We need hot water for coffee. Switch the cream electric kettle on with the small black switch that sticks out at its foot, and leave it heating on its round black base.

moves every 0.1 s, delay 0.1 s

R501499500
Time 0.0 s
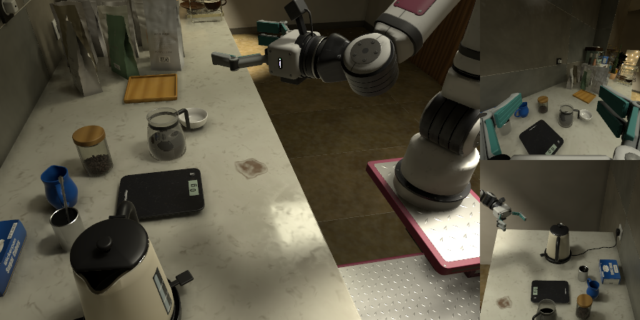C538 R497556411424510564564495577120e608502409

R500503496500499499500
R500509490499496498500
R499519481498493496500
R497528473498490494500
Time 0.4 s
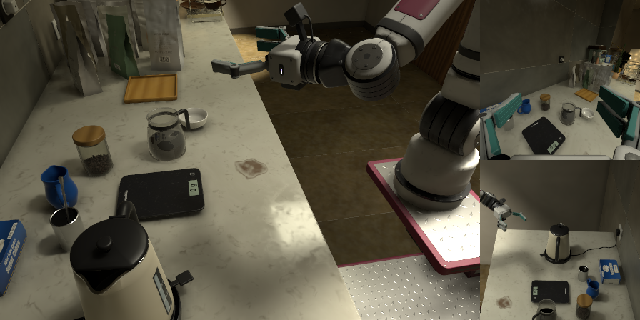C538 R497560406421513560559494580120e606502408

R496535467498488493500
R497538465497487492488
R496540464497487491500
R496541464497486491475
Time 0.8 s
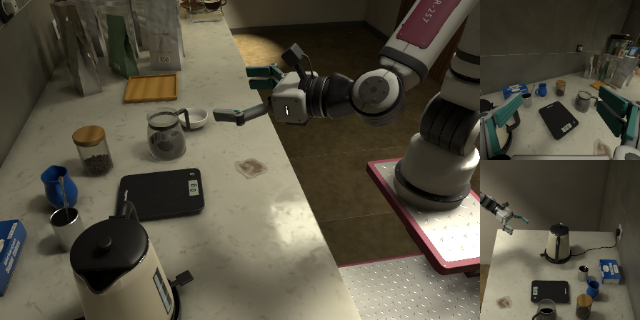C538 R494577391413524543543491590108e600503402

R496541464496486491500
R496540465496487492483
R494541466497486492500
R494542468497486491482
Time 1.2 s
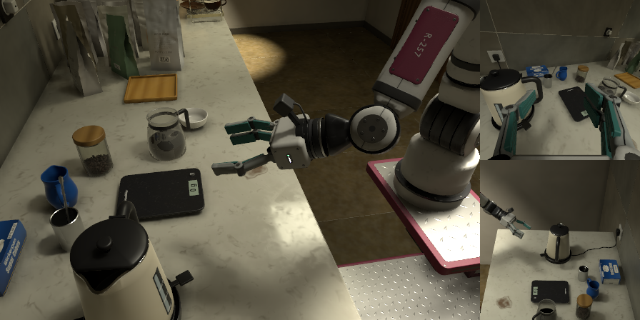C538 R491596375410537524523491597080e591506395

R493543469496486491500
R493543470496486492487
R492545472497486491500
R490547475497486491500
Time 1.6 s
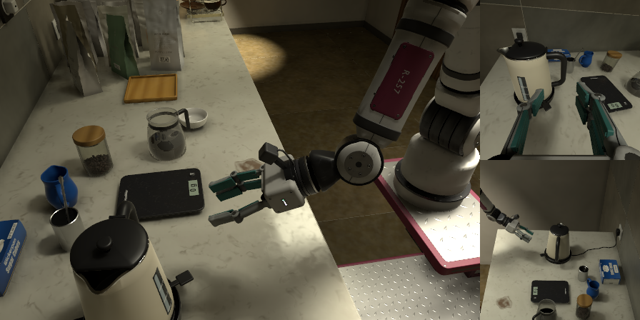C538 R487616361413549504501494600056e579512388

R489542481497487493500
R489537486497489494500
R492527492497492495500
R494518496498494496500
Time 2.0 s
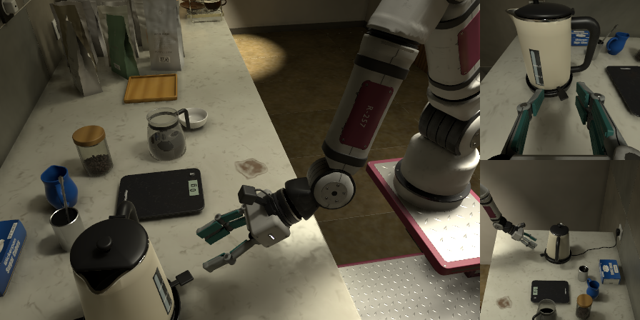C538 R483633355418557489486499599056e565520386

R496509499499496498500
hold
hold
hold
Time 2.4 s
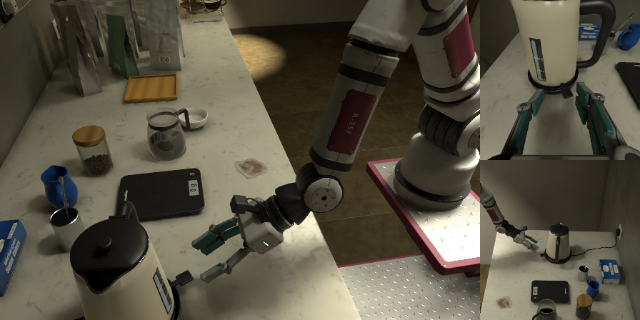C538 R482636354420558485482500598056e562522387

hold
R501498501
hold
R501497501
R501496502
hold
R501498501
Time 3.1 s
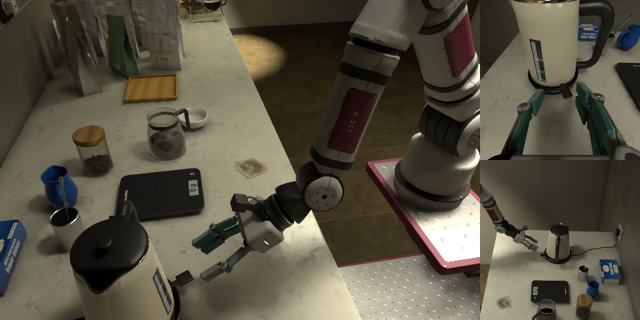C538 R482636355420558485482500598056e562521387

hold
R501498500500500500460
R496499500500500500460
R490501501500500500460
R485503501
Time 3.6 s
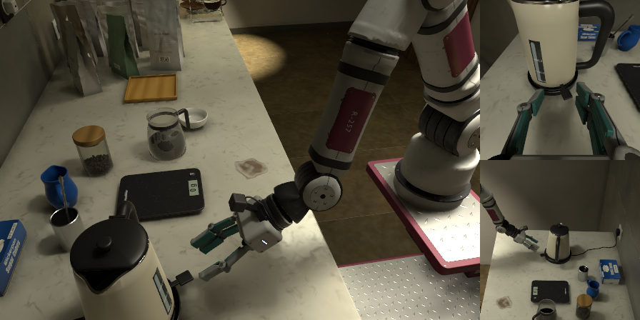C538 R479636355420558486482500598056e561522387

R483505500
R482508500500500500460
R484510501500500500463
R488511501
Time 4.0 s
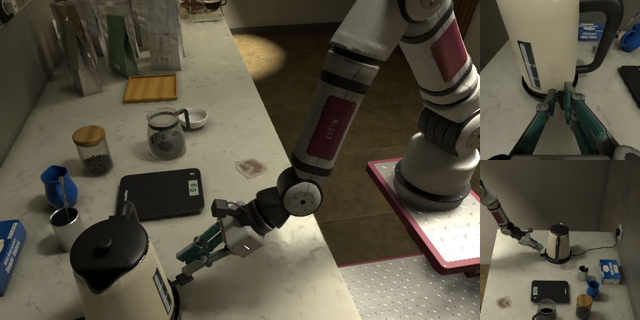C538 R472640355420559486482500598001e555527387

R494510500
R498510500
R500509500
R501509501
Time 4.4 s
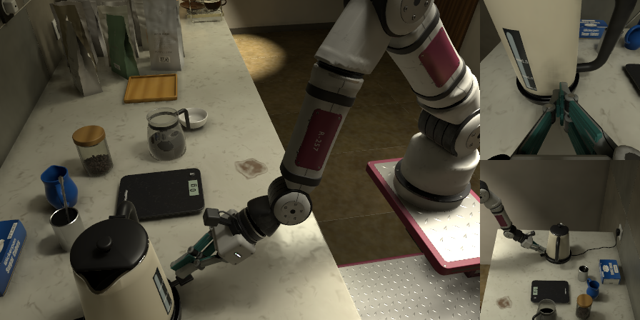C538 R470646354420559486482500598000e551531386

R501507501
R501506501
R501505501
hold
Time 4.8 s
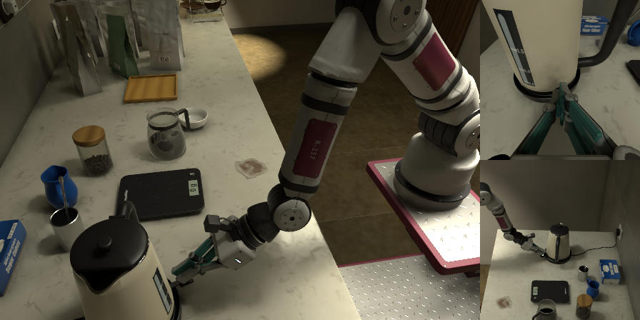C538 R470649355420559486482500598000e548533385

hold
hold
R504490501e507494499
R509481502500500500540e515486501
R520472504500500500540e524477505
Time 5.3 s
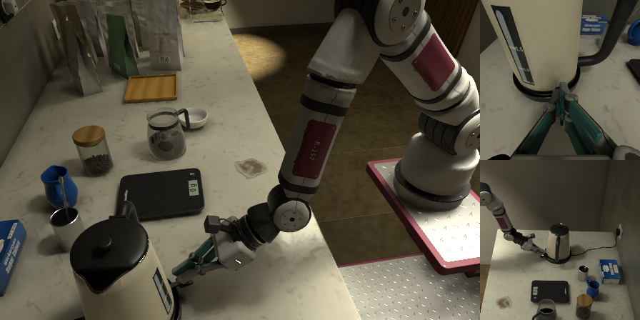C538 R471647355420558486482500598000e551530385

R530468506500500500540e531472508
R537467508500500500540e536470509
R540471509500500500540
R538476509500500500540
